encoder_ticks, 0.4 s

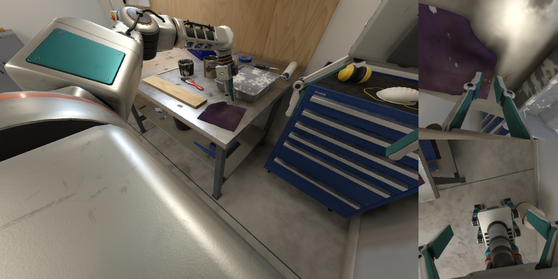R joints 128 10 -85 94 -98 120 -134, 419 5 1143, 0 0 -100, 0 -100 0, 144. L joints -64 140 52 59 155 -85 -45, 697 404 920, 6 -25 -97, 97 23 0, 28. Torso joints 237. Camera 131 53 1321, 51 45 -74, 67 -75 0
3502,2167,1078,3120,929,3415,527,144,1316,3636,2638,2724,3817,1076,1535,28,237

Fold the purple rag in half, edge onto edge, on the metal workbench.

3502,2166,1077,3118,929,3415,525,144,1295,3632,2636,2728,3802,1106,1523,28,237
